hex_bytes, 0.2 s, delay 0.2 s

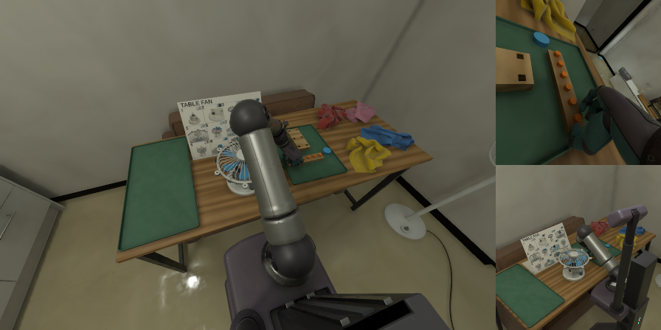R 232 688 551, 3 100 -2, 88 -4 -47, 14, tips 17 26 106, 17 68 108, 6 43 74, -10 40 66, -21 39 60. Base. Camera 707, 0 79 61, 100 0 0

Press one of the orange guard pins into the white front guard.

800800800800800800EAF80383D7FF80A7BB809800800800800800800800800800800800800
